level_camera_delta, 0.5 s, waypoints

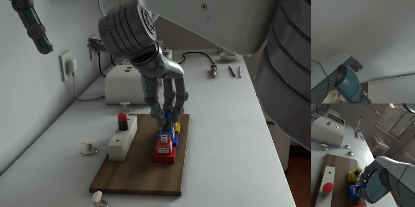R 9 321 762, 3 100 3, 63 -4 78, 12, tips 22 42 153, 33 76 154, 9 75 154. L -243 99 523, 0 100 0, 97 0 23, 119, tips 22 14 152, 30 -130 154, 6 -130 154. Camera 408, -2 35 93, 100 4 0

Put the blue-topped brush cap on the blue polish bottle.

R499503505500619500488t502514496i498492497m500493498 L499499501
